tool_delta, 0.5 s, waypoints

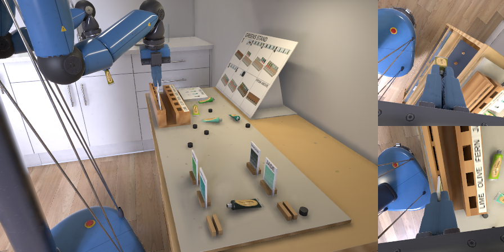R -119 238 865, -3 99 15, 97 0 22, 3. L -365 226 1086, 16 99 6, 81 -17 56, 8. Base. Camera 387, -1 43 90, 100 3 0

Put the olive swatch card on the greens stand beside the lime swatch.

R499499510500500500502 L500500500500500500492 B500500500
